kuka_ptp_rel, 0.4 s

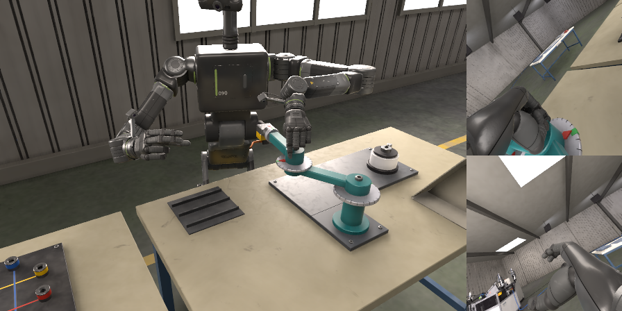R joints 47 34 -20 75 138 -37 -22, 627 -195 328, 19 98 0, 80 -15 58, 80, tips 15 -1 124, 24 94 125, 6 94 125, -10 40 66, -22 39 59. L joints 93 46 -88 117 40 -68 72, 540 124 218, 33 -5 -94, -93 14 -34, 0, tips 22 -44 80, 17 -48 125, 6 -44 75, -10 -40 66, -22 -39 60. Torso joints 316. Base. Camera 1459 -147 731, -87 9 -48, 11 99 -1

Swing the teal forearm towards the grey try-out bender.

R: PTP_REL {A1 -0.09, A2 -0.12, A3 0.10, A4 -0.24, A5 0.05, A6 -0.19, A7 -0.21}
R: GRIP(80.2)
L: PTP_REL {A1 0.79, A2 13.45, A3 0.24, A4 12.15, A5 2.71, A6 -0.39, A7 -0.89}
SET_torso({t1 1.0})
SET_base({forward 0.0, left -0.4, turn_left -0.02})
